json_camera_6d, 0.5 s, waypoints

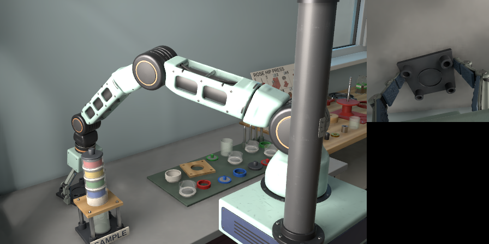R -340 242 1267, -16 86 48, -64 28 -71, 116. Base. Camera 1436, -3 -94 -34
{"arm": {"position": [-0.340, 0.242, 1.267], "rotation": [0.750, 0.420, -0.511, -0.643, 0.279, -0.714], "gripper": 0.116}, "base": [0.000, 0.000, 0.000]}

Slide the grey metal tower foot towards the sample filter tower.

{"arm": {"position": [-0.334, 0.241, 1.263], "rotation": [0.752, 0.416, -0.511, -0.641, 0.284, -0.713], "gripper": 0.112}, "base": [0.000, 0.000, 0.000]}
